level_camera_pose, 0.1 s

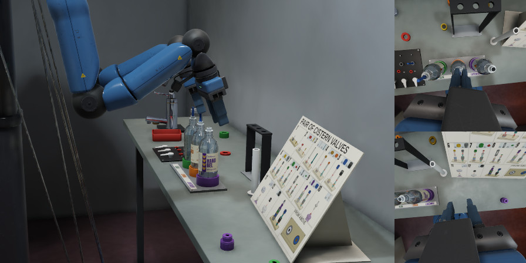R 69 291 1420, 32 94 11, 32 0 -95, 32. L 19 322 1732, 35 94 0, 0 0 -100, 6. Base. Camera 1383, 0 23 97, 100 -2 0
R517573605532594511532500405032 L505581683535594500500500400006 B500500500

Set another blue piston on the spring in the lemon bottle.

R518573605532594511532500405032 L505583683534594500500500400000
